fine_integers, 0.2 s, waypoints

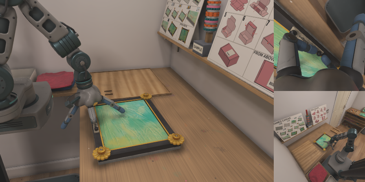R 349 -86 26, 13 0 -99, -5 100 -1, 22, tips 0 -21 127, 120 0 142, 0 20 127, -120 0 142. Base. Camera 341 -844 520, 21 87 -44, 97 -23 1
34928,-8635,2560,-773,30072,-42,2202,0,-2058,12723,12024,0,14161,0,2044,12749,-11993,0,14153,0,0,0

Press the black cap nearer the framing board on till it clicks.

34928,-8636,4053,-773,30070,-41,2259,0,-2114,12727,12281,0,13900,0,2066,12742,-12267,0,13898,-1,0,0
